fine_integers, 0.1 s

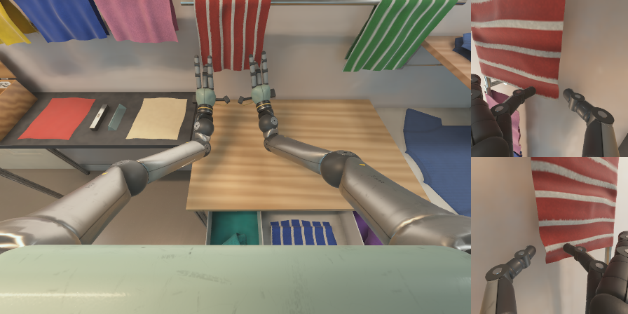R 815 -73 1031, 86 24 46, -47 1 88, 45, tips 0 -32 145, 23 103 129, 0 30 147, -23 102 129. L 804 114 1022, 91 -4 41, 41 0 -91, 44, tips 0 32 145, 23 -102 129, 0 -30 147, -23 -102 129. Base. Head 0 57. Camera 126 0 1451, 54 0 -84, 0 -100 0
81485,-7348,103087,6755,10270,15171,4455,0,-3199,14539,2303,10259,12902,0,3026,14684,-2303,10233,12949,80383,11397,102169,-8667,9180,-14036,4440,0,3186,14496,2303,-10243,12892,0,-3024,14668,-2303,-10241,12894,0,0,0,15,10016

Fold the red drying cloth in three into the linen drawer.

82889,-7332,102996,6785,10295,15157,4466,0,-3122,14532,2303,10279,12916,0,3033,14679,-2303,10181,12996,81752,11288,102207,-8688,9205,-14030,4441,0,3180,14488,2303,-10301,12858,0,-3031,14662,-2303,-10299,12860,-17,-7,0,14,9999
